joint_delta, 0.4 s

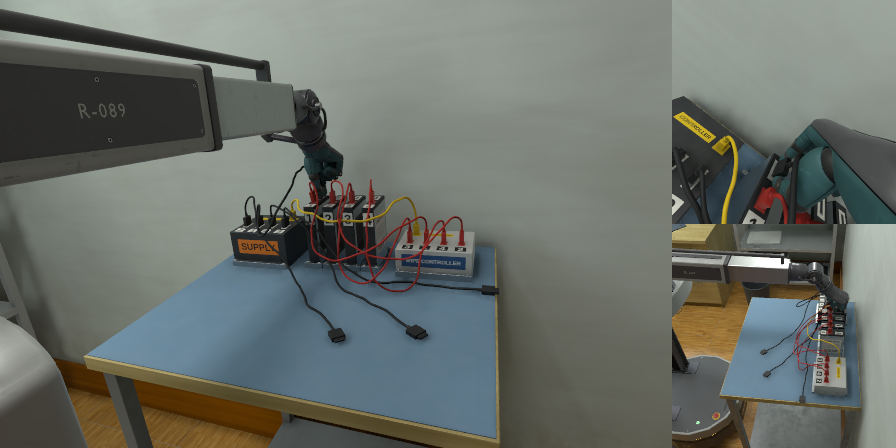R joints -2 87 221 0 -50 2, 861 38 162, 0 2 -100, 100 -1 0, 0, tips 12 35 121, 15 67 123, 7 32 70, -8 29 64, -17 31 57. Torso joints 700. Base. Camera 3 -329 386, 88 35 -31, 34 -94 -9

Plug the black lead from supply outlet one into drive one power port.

R498500500491500503516t503486501i501505500m499502511r499502513l500501513 B500500500
